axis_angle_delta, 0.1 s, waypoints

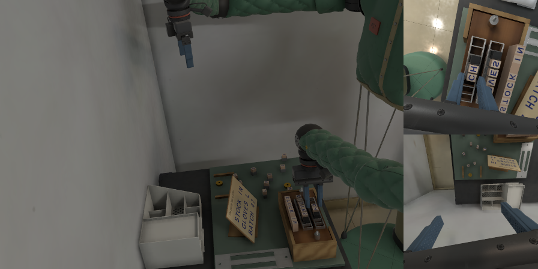R 746 -130 528, 0 0 -100, 0 100 0, 110. L 471 190 107, 5 21 -98, 98 -21 0, 25. Camera 904 1076 961, -12 -85 -51, -97 21 -13

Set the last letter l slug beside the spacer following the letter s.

right position: -0.1 0.1 0.0; rotation: 0.47 0.00 0.88 0.1
left position: 0.0 0.0 1.5; rotation: -0.50 0.07 0.86 0.8
